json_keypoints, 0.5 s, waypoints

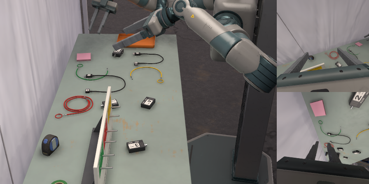R 722 -48 195, 21 68 -70, -97 9 -21, 38. L 441 480 417, 86 -3 -51, -4 -100 0, 128. Base. Camera 97 1801 1055, 18 -82 -54, -98 -21 -1
{"right": {"points": [696.2, -130.6, 278.5, 750.3, -51.1, 201.0, 693.5, -45.8, 188.7]}, "left": {"points": [337.6, 484.2, 478.6, 438.1, 406.4, 417.5, 443.6, 554.3, 417.4]}, "base": [0.0, 0.0, 0.000]}

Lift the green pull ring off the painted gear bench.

{"right": {"points": [802.6, -94.9, 133.1, 832.4, -11.6, 46.8, 773.9, -11.4, 46.7]}, "left": {"points": [337.5, 484.4, 478.4, 438.0, 406.6, 417.3, 443.5, 554.5, 417.5]}}
